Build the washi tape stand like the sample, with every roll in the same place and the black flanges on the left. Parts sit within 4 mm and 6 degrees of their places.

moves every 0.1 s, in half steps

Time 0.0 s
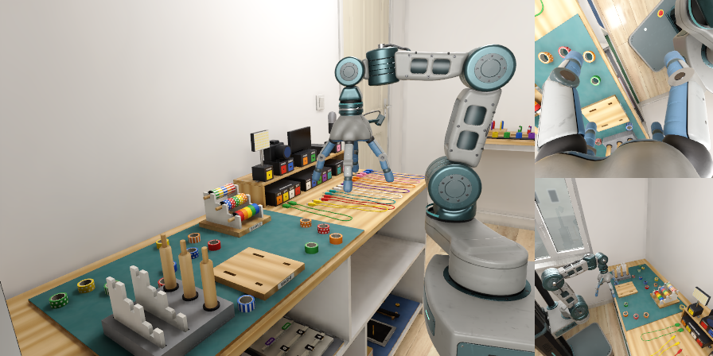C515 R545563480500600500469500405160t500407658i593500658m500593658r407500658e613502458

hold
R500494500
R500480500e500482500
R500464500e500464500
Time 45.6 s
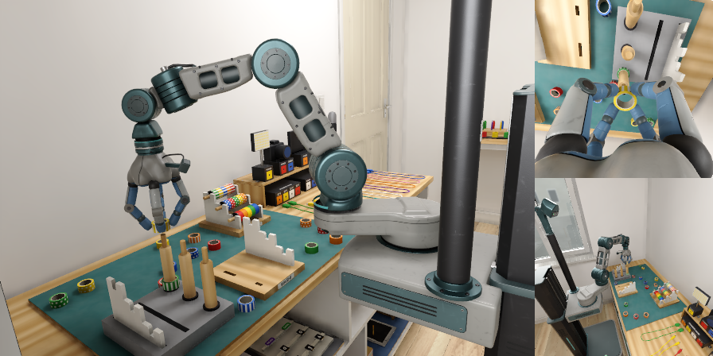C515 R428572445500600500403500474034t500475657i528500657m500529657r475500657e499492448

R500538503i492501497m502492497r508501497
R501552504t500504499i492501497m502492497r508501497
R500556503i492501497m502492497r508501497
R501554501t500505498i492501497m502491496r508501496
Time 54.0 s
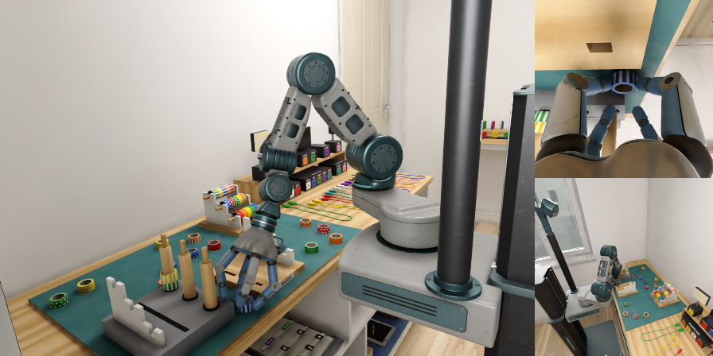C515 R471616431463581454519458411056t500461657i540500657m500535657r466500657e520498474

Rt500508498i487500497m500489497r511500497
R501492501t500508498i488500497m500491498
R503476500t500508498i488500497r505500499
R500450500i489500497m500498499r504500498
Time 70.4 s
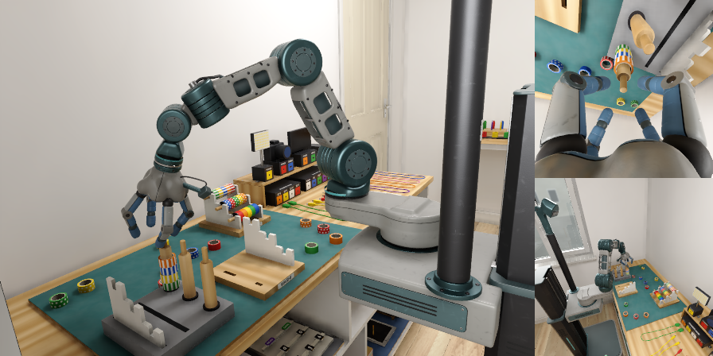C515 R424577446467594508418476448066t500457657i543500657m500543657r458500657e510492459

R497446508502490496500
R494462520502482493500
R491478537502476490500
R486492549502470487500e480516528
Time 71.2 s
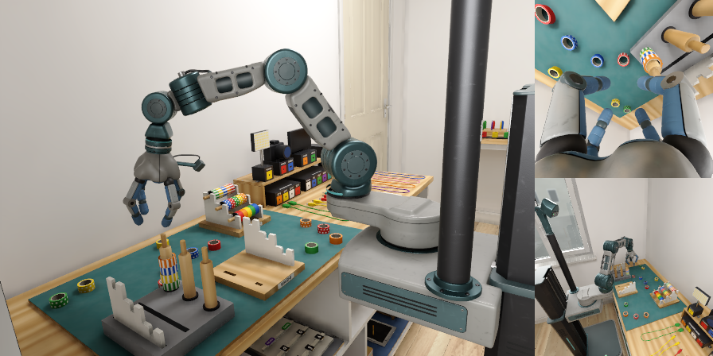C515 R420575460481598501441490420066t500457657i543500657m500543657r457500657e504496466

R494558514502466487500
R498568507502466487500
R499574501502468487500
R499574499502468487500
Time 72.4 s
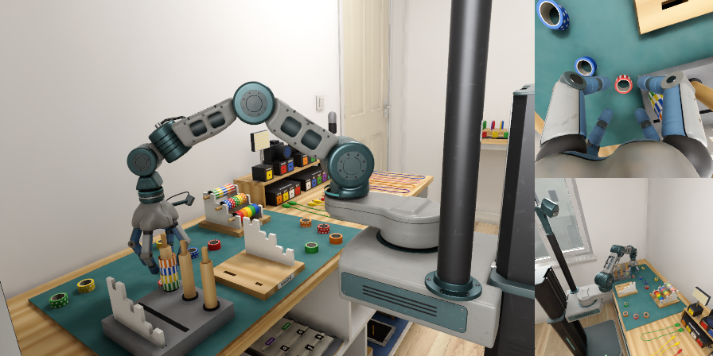C515 R420605461500600500485500401066t500457657i543500657m500543657r457500657e486511466

hold
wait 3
Rt500509500i490500500m500495500r509500500
hold
Rt500504500i495500500m500495500r504500500
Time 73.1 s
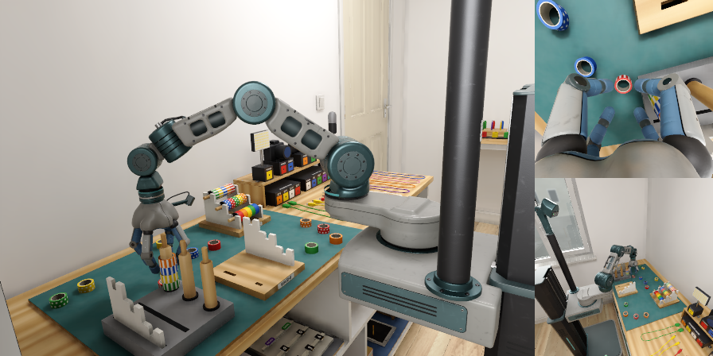C515 R420605461500600500485500401055t500465657i535500657m500539657r464500657e486511466

Rt500503500i496500500m500495500r504500500
Ri498500500m500495500
Ri494500499m500495499r505500499
Rt500511496i482500493m500483493r518500493
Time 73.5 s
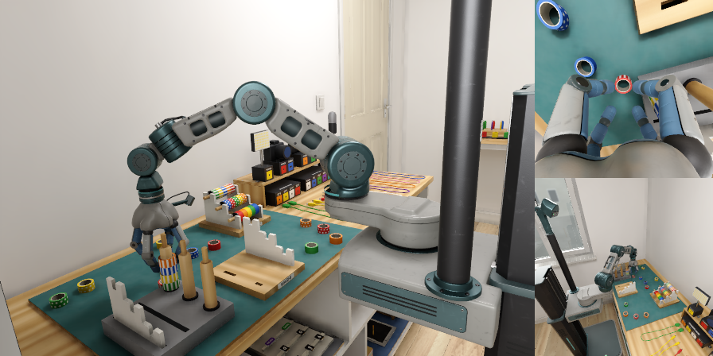C515 R420605461500600500485500401047t500467657i531500657m500533657r468500657e486511466

Rt500503499i493500498m500493498r506500498
Rt500498501i505500501m500503501r496500501
Rm500508504r490500504
Ri508500503
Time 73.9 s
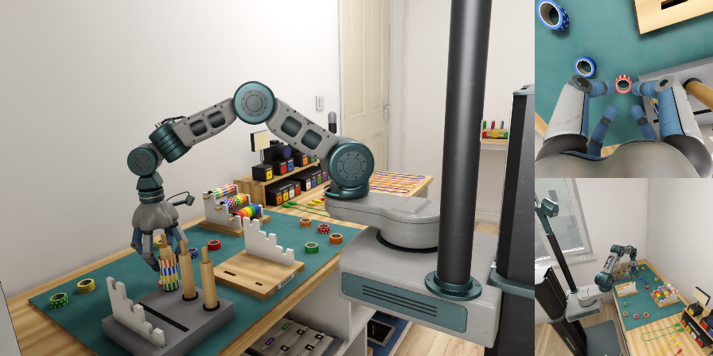C515 R420605461500600500485500401045t500467657i531500656m500531657r469500657e486511466

hold
hold
R499516501
R500532503
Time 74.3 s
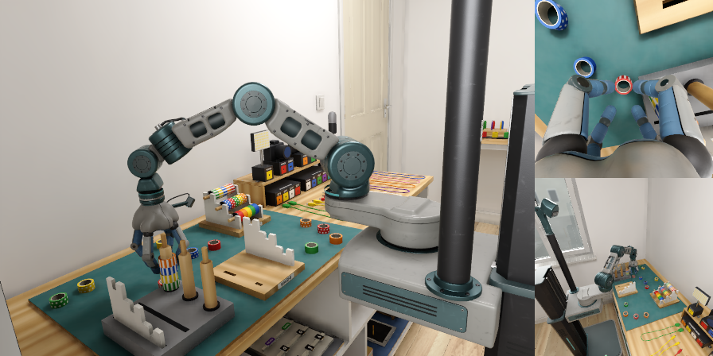C515 R420607461500600500485500401047t500467657i533500658m500533658r467500657e485512466

R500542503
R500542500
R501540499
R500536500
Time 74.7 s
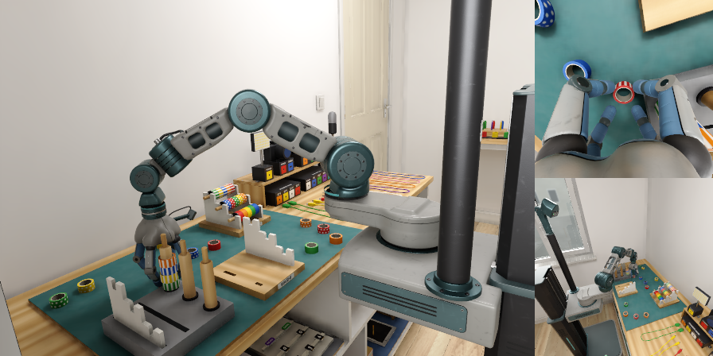C515 R420616461501600500485500401047t500467657i533500658m500533658r467500657e483515465

R500528500
R500522500
R500514500
hold
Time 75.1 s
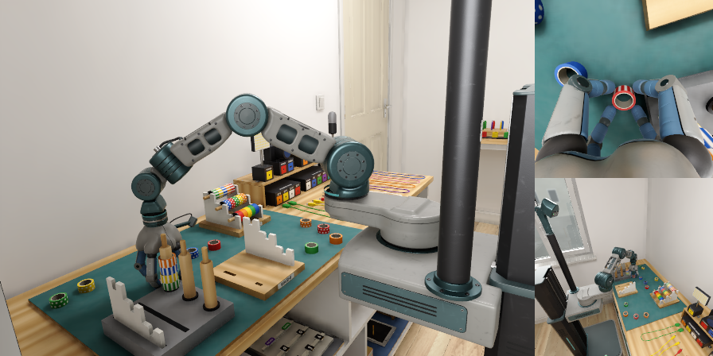C515 R420620461500600500485500401047t500467657i533500658m500533658r467500657e481518465

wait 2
Rt500504500i495500500m500495500r505500500
hold
Rt500504500i495500500m500495500r505500500
Rt500504500i495500500m500496500r505500500
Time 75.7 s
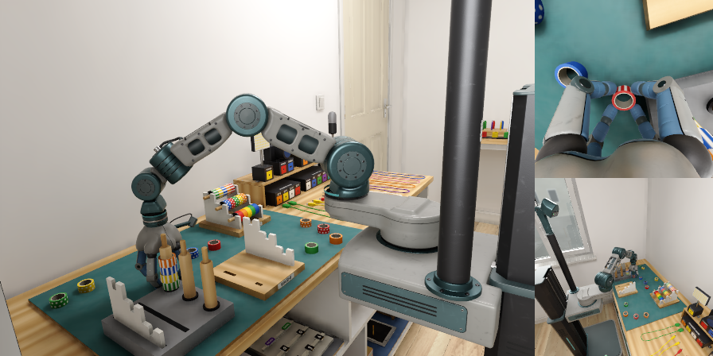C515 R419620462500600500485500401039t500471657i529500658m500529658r471500658e481518465

Rt500501500i498500499m500498499r501500499
Rt500503498i494500497m500494497r506500497
Rt500506497i489500495m500489495r510500495
Rt500507497i487500495m500488495r512500495
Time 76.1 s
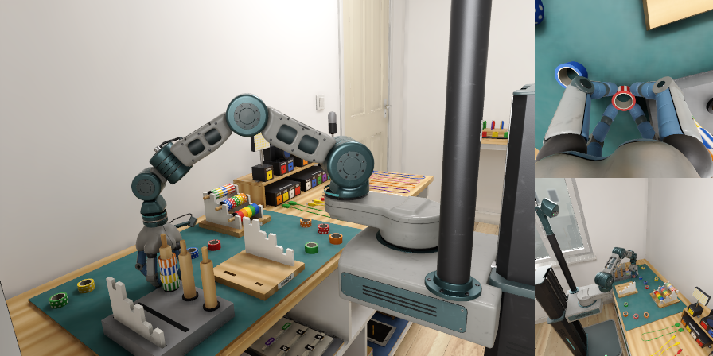C515 R419620462500600500485500401036t500472656i527500657m500527657r473500657e481518465

R500490500i488500496
R500474500i489500496
R500458500
R501446499
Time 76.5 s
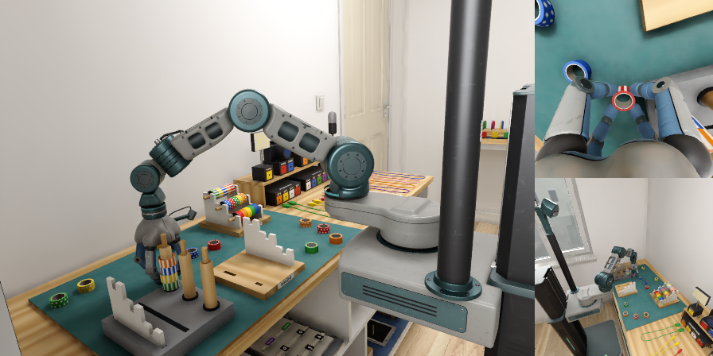C515 R419613461500600500485500401035t500472656i527500657m500527657r473500656e483515465

R500432500
R500414500
R500400500
R501392499
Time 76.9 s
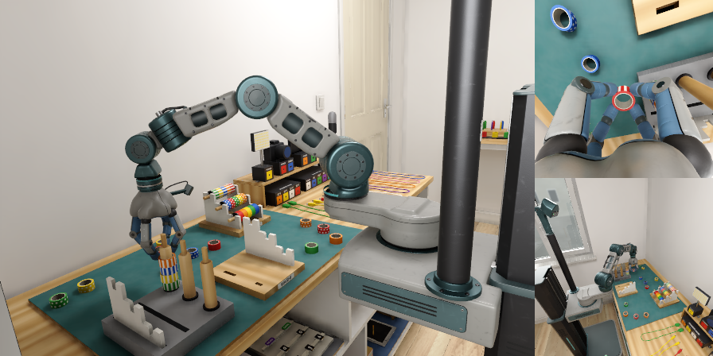C515 R419594461500600500485500401035t500472656i527500657m500527657r473500656e488508465

R507392490500498500500
R513394476e527472494
R522404457
R528418443
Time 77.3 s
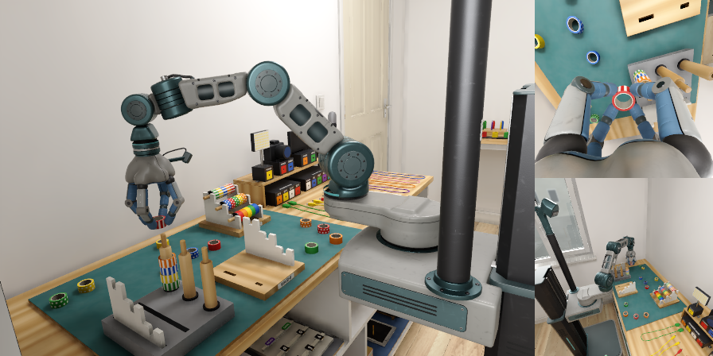C515 R423573455499600500486500401035t500472656i527500657m500527657r473500656e494501464

R530444438500498497500
R527476447
R518506466
R509526483
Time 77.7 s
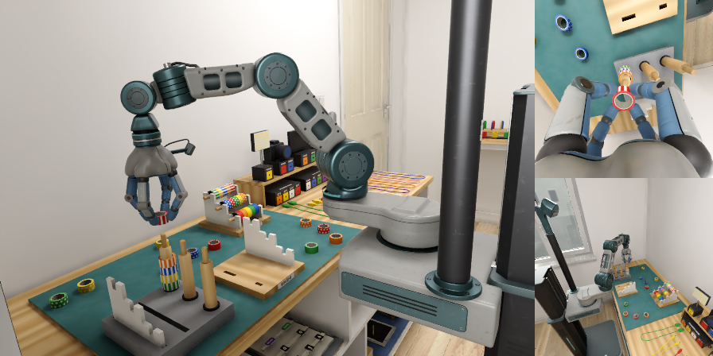C515 R428569445500600500487500401035t500472656i527500657m500527657r473500656e498498459

R503530494
hold
hold
hold
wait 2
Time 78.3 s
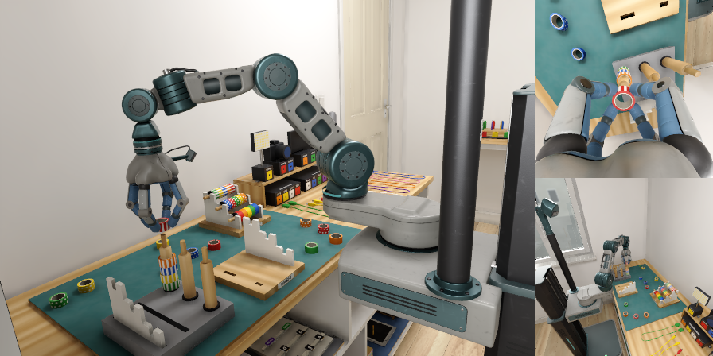C515 R428572445500600500487500401035t500472656i527500657m500527657r473500656e498498459

hold
hold
R501514501
R501530501
R500544500
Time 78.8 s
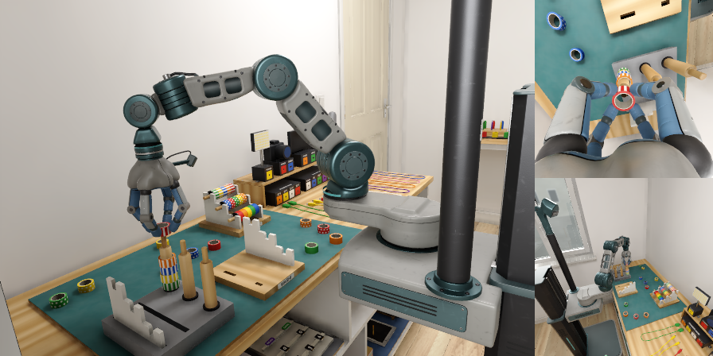C515 R428576445500600500487500401035t500472656i527500657m500527657r473500656e497498459

R501550499
R501550499
R500542500
R500534500
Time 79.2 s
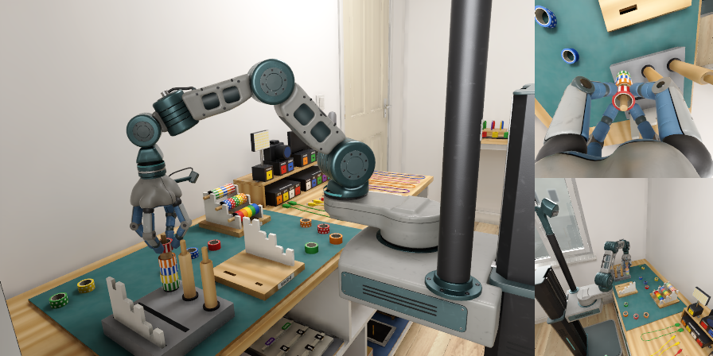C515 R428586445501600500487500401035t500472656i527500657m500527657r473500656e496501459

R500530500
R500516500
hold
R501500501
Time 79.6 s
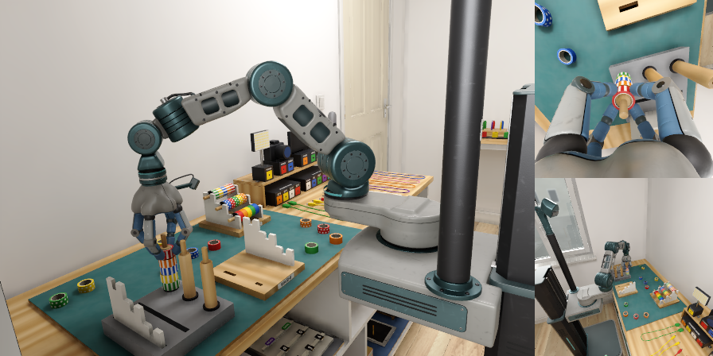C515 R428589445500600500487500401035t500472656i527500657m500527657r473500656e495501459

Ri489499495r510499497
Rt500505498i491500496m500492497r507500497
Rt500502499i497500499m500497499r502500499
R500498500t500499500i501500500m500501500r499500500
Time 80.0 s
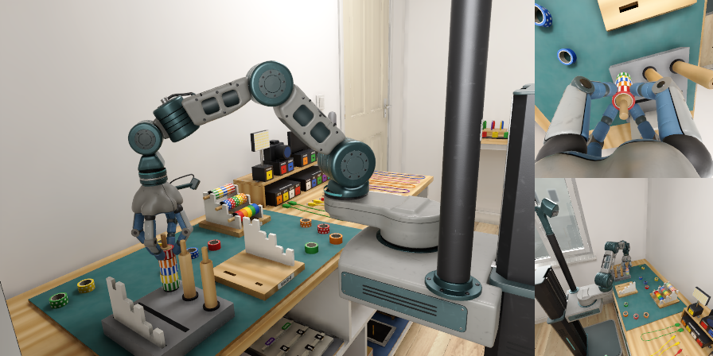C515 R428589445500600500487500401036t500472656i527500657m500527657r472500657e495501459

Rt500497500i503500500m500503500r497500500
Rt500497500i503500500m500503500
hold
R500498500i503500500m500503500r498500500
R500484500i503500500
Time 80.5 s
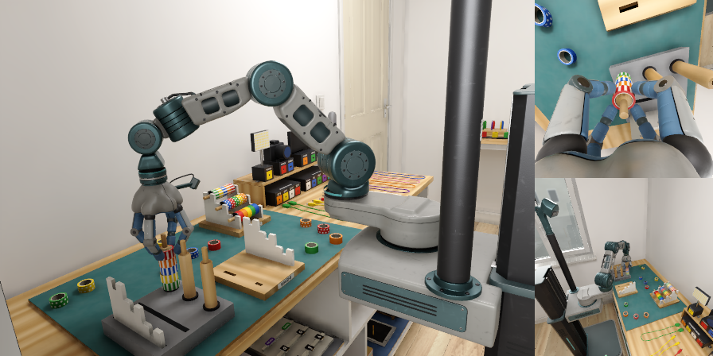C515 R428589445500600500487500401043t500469656i531500657m500531657r470500657e495501459

R500466500t500499500m500502500r498500500
R500442500t500498501r498500501
R499428499m500501500
R497438491504496504500
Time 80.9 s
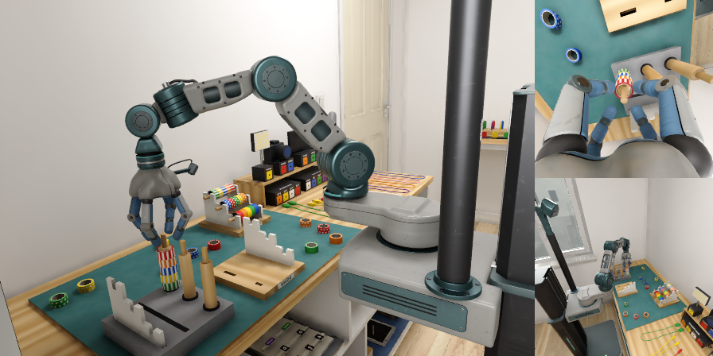C515 R428578445500600500487500401046t500467657i533500657m500532657r467500657e497499459

R492458480508490509500
R483484456512486513500
R470506434515484513500
R461520416518482516500
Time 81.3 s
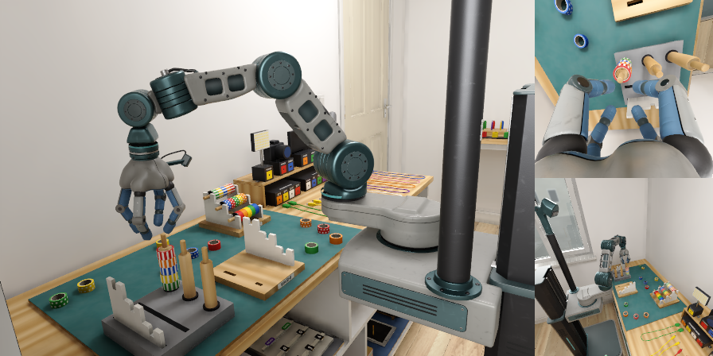C515 R424573437492599507495507400047t500467657i533500657m500533657r467500658e497498451

R457522408519482520500
R460520411519482520500
R464518419517482517500
R472516439512486513500
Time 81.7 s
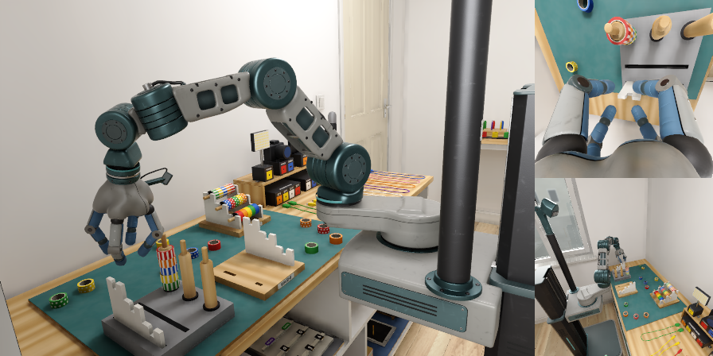C515 R416577421479596516505518402047t500467657i533500657m500533657r467500658e493502434

R481510460510492510500
R491504481506496506500
hold
hold
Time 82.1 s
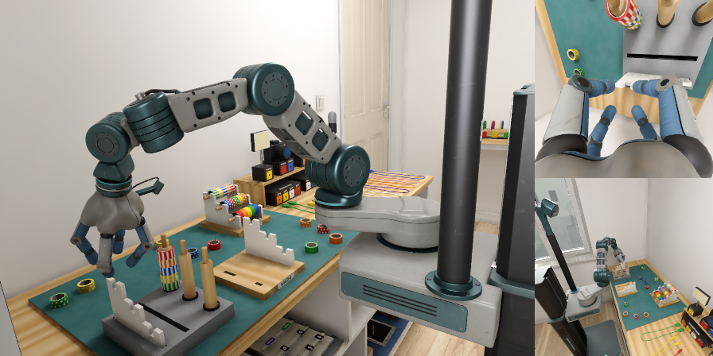C515 R412579414473594521510524403047t500467657i533500657m500533657r467500658e492504428

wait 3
R500500500
hold
hold
R500514500t500503499i496500499m500496499r505500498
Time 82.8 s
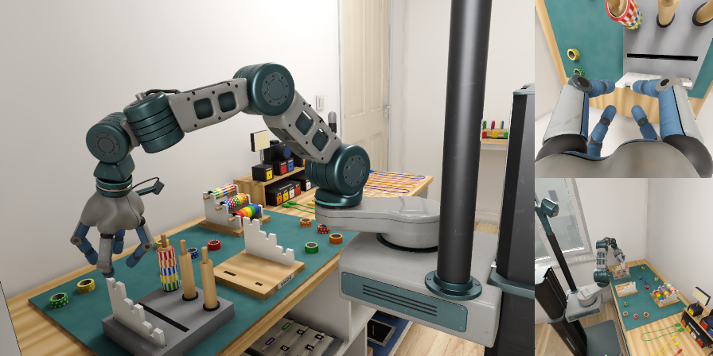C515 R412579414473594521510524403047t500467657i533500657m500533657r467500658e492504428

R499530501t500512495i482500493m500483493r519500492
R499546501t500504499i494500499m500494499r507500498
R500556503t500512495i481500492m500481492r519500492
R499558501t500499501i500500501m500500501r499500501e490522504
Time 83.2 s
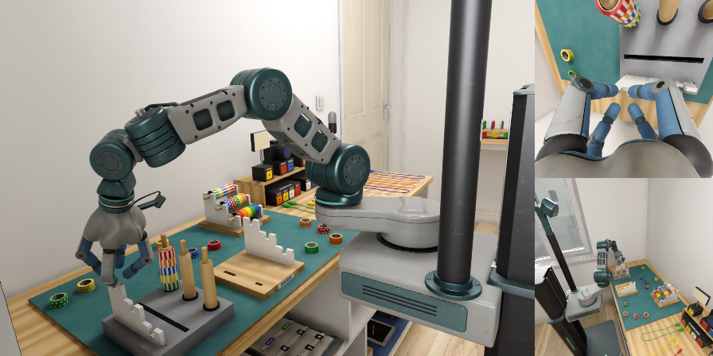C515 R412588414473594521510524403028t500475655i522500654m500522654r479500653e490506428

R500552500t500509497i486500494m500486494r514500494e490526504
R500540500t500493504i513500506m500513506r487500506e493516501
R501530501i515500506m500514506e496508501
R500520500500500500500i517500507m500517507r485500506
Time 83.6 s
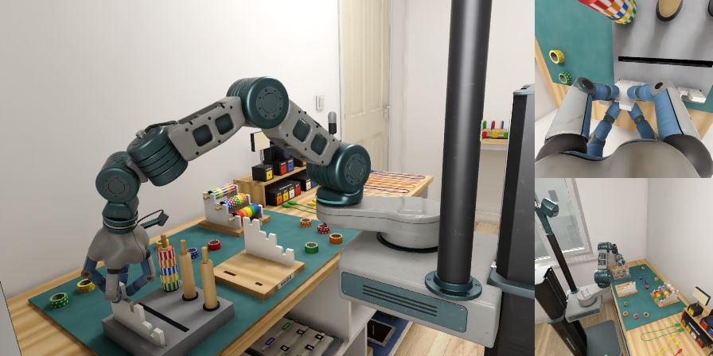C515 R412596414473594521510524403025t500476655i521500654m500521654r481500654e489510429

R499506501i507500502m500507502r493500502
Ri500500499m500501500r498500501
Ri497500499m500497499
Rt500505500i492500499m500492499r506500500
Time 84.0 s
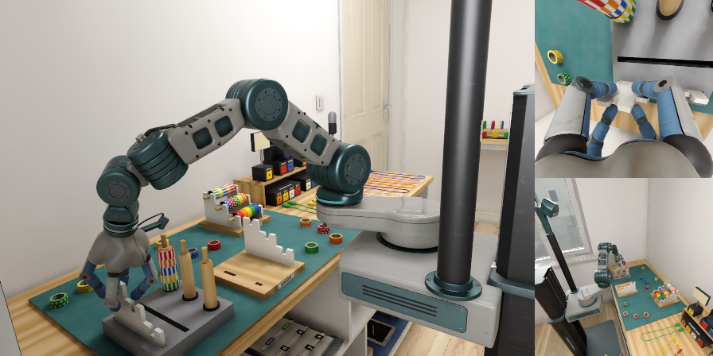C515 R412598414473594521509524403040t500471657i530500658m500531658r471500658e488510429

Rt500511500i488500500m500487500r512500500
Rt500512500i488500500m500487500r513500500
Rt500504500i496500500m500496500r503500500
Rt500505498i491500496m500492496r509500496
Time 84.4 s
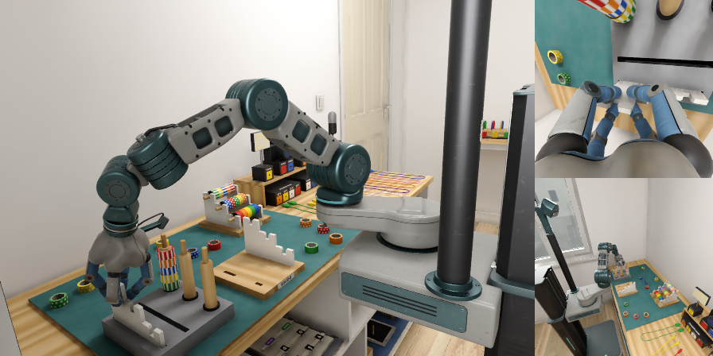C515 R412598414473594521509524403018t500482658i519500658m500519658r481500658e488510429

Rt500509494i485500491m500485491r516500491
Rt500515492i477500487m500477487r524500487
Rr521500488
R500496500t500512494i481500489m500481489
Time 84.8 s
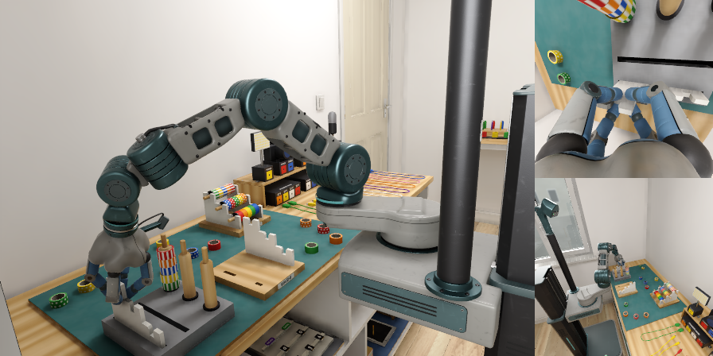C515 R412598414473594521509524403013t500484655i516500655m500516656r485500656e488510429

R500484500
R500470500
R501458501
R501450501
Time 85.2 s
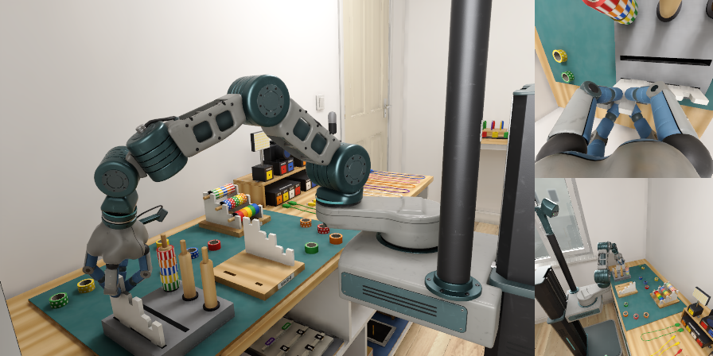C515 R412594414473594521510524403013t500484655i516500655m500516656r485500656e490508429

R500432500
R500414500
R500400500
R501394501
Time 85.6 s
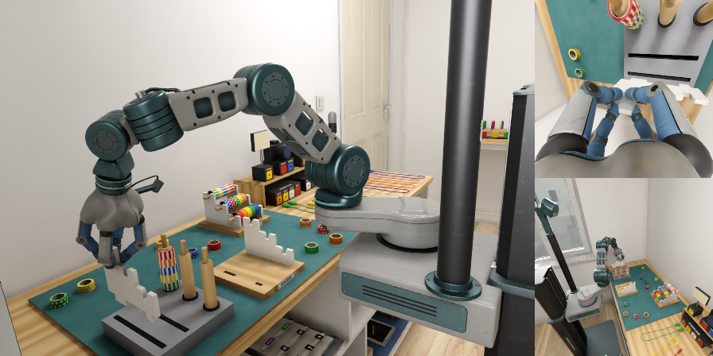C515 R412575414473594520510524403013t500484655i516500655m500516656r485500656e492503428

R504390504
R512392513
R530404529
R546420548
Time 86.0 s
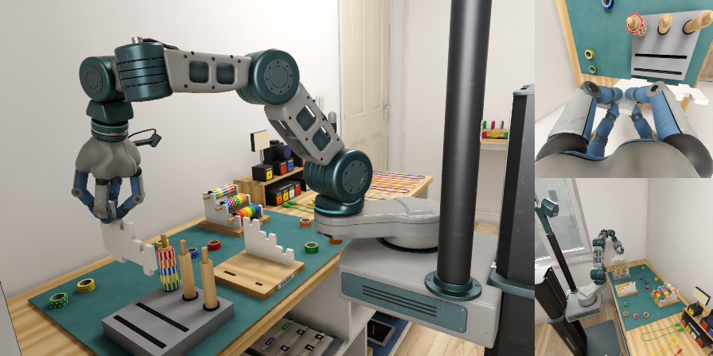C515 R415553417473594520510523403013t500484655i516500655m500516656r485500656e495497422

R559444568
R570470579
R574490587
R574504587e578470605
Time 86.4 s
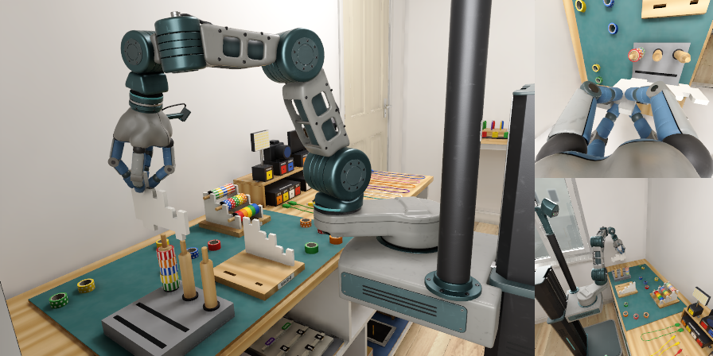C515 R428545433472594521509524403013t500484655i516500655m500516656r485500656e509488436

R573518582
R572530581
R568544574
R562556568
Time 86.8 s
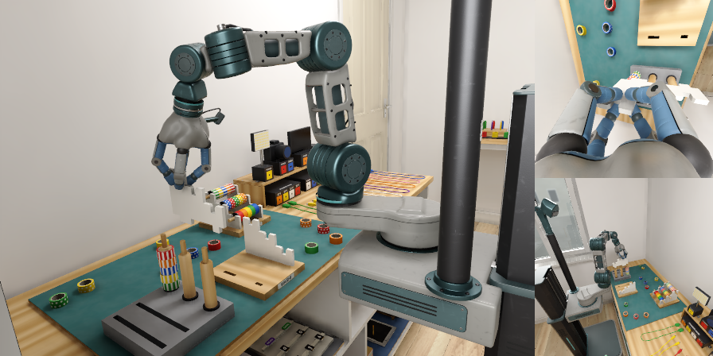C515 R443551449472594521509525404013t500484655i516500655m500516656r485500656e526485456

R555570561
R548582553
R540590545
R533596538
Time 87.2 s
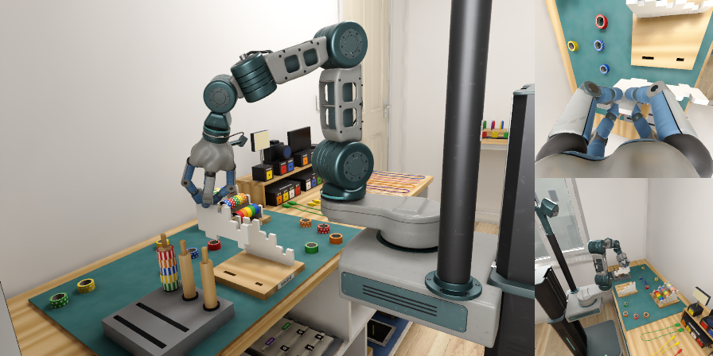C515 R454568461473594521509524403013t500484655i516500655m500516656r485500656e536484465

R530594532
R526586527
R519566520
R512544513
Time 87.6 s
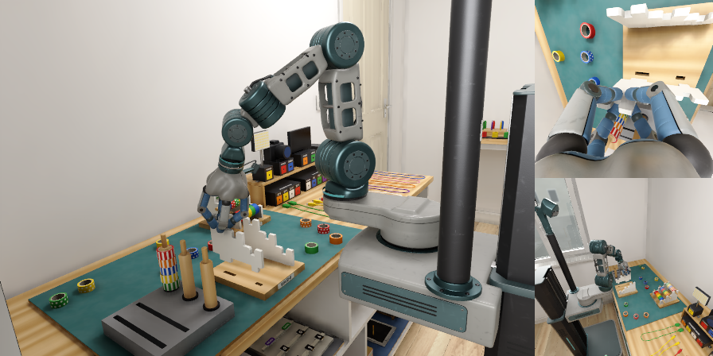C515 R459586467473594521509524403013t500484655i516500655m500516656r485500656e534484466

R507520507
hold
hold
hold
hold
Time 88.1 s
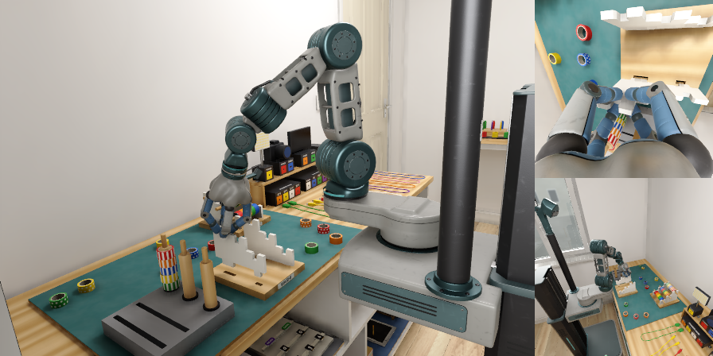C515 R460589467473594521509524403013t500484655i516500655m500516656r485500656e533484466

hold
Ri481499489m501482490r520499488
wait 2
R500502500i481499489m501482490r520499488
R500508500i481499489m501482490r520499488
R500510500499500499500i481499489m501482490r520499488
R499510501i481499489m501482490r520499488
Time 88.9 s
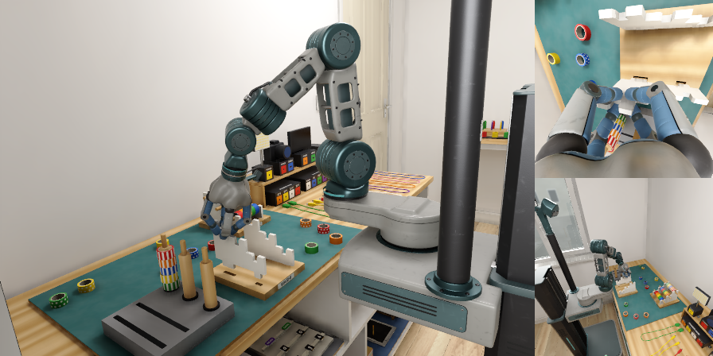C515 R460590467473594521510524403013t500484655i516500655m500516656r485500656e532484466

R499510501i481499489m501482490r520499488
R499510501497498500500i481499489m501482490r520499488
R500510500i481499489m501482490r520499488
R499510501i481499489m501482490r520499488
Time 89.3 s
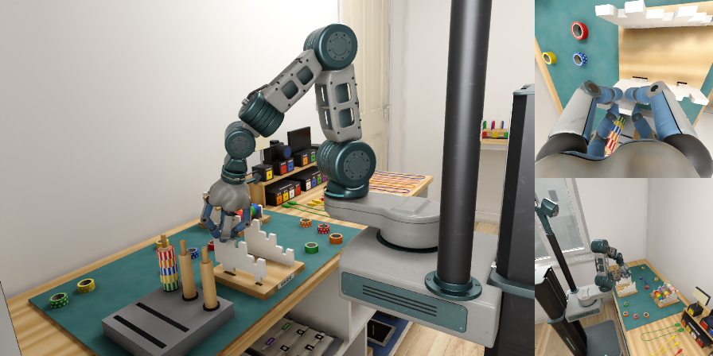C515 R459593468473594519510522403013t500484655i516500655m500516656r485500656e530485466

R500510500i481498489m501482490r520498488
R500510500i481498489m501482490r520498488
R500510500i481498489m501482490r520498488
R500510500i481498489m501482490r520498488
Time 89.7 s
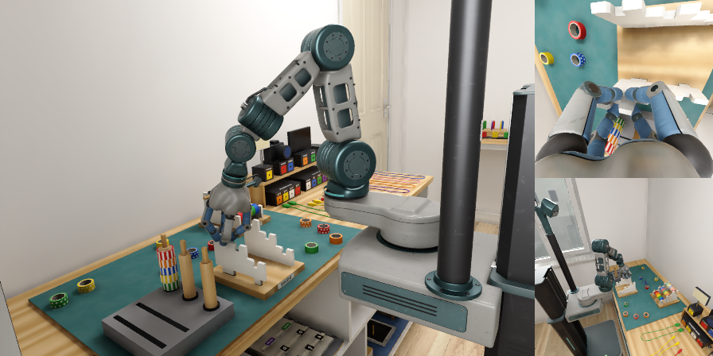C515 R459595468473594519510522403013t500484655i516500655m500516656r485500656e528485465

R500510500i481498489m501482490r520498488
R501510499i481498489m501482490r520498488
R500510500i481498489m501482490r520498488
R500510500i481498489m501482490r520498488
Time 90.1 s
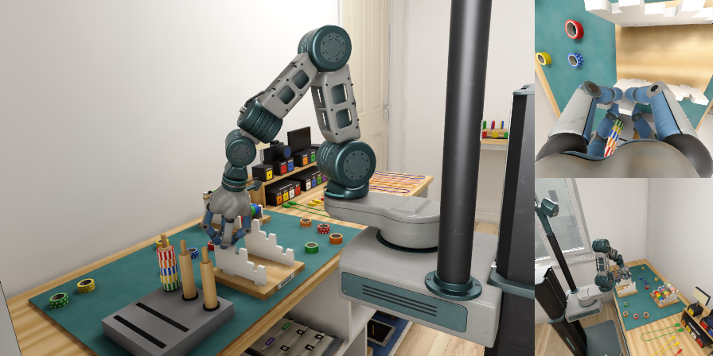C515 R459597467473595519510522403013t500484655i516500655m500516656r485500656e527485465

R500510500i481498489m501482490r520498488
R500510500i481498489m501482490r520498488e493506507
R499508499i481498489m501482490r520498488
Ri481498489m501482490r520498488
